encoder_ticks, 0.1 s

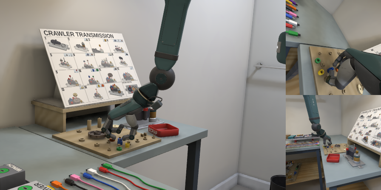R joints -15 67 104 -31 -7, 575 148 21, 6 -6 -100, 94 35 4, 8, tips 18 31 106, 18 63 108, 6 44 74. Torso joints 852. Base. Camera 125 1036 336, 39 -91 -17, -92 -40 5
1879,2816,3235,1694,1965,8,18,31,106,18,63,108,6,44,74,852,0,0,2048

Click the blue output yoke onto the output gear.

1879,2817,3235,1694,1966,8,18,31,106,18,63,108,6,44,75,852,0,0,2048
